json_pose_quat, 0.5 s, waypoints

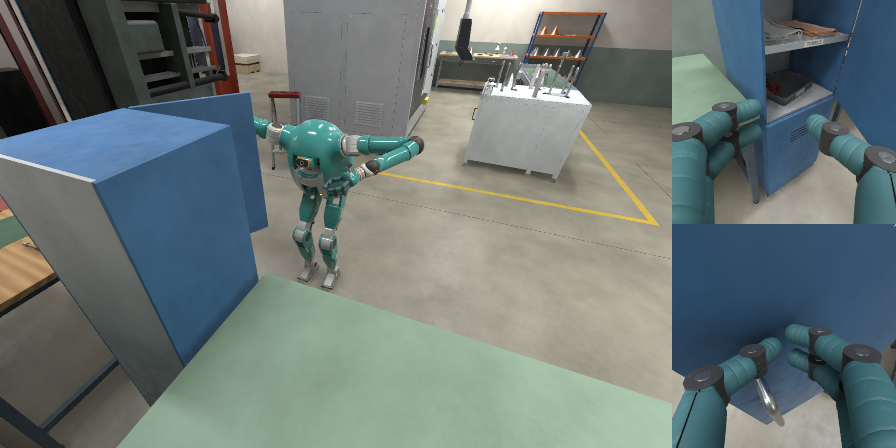R 468 -179 1158, 71 50 -50, 58 -82 -1, 3, tips 0 -11 145, 12 9 146, -12 9 146. L 470 288 1067, 79 -57 -22, -59 -81 0, 36, tips 0 27 145, 12 -26 147, -12 -26 147. Base. Camera 1544 779 1706, -75 -32 -57, -40 92 2
{"right": {"position": [0.468, -0.179, 1.158], "rotation": [0.153, -0.826, -0.260, -0.476], "gripper": 0.003, "thumb": [0.000, -0.011, 0.145], "index": [0.012, 0.009, 0.146], "middle": [-0.012, 0.009, 0.146]}, "left": {"position": [0.470, 0.288, 1.067], "rotation": [0.192, 0.744, -0.242, 0.593], "gripper": 0.036, "thumb": [0.000, 0.027, 0.145], "index": [0.012, -0.026, 0.147], "middle": [-0.012, -0.026, 0.147]}, "base": [0.000, 0.000, 0.000]}

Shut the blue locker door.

{"right": {"position": [0.497, -0.125, 1.158], "rotation": [0.137, -0.833, -0.231, -0.484], "index": [0.012, 0.010, 0.146], "middle": [-0.012, 0.010, 0.146]}}
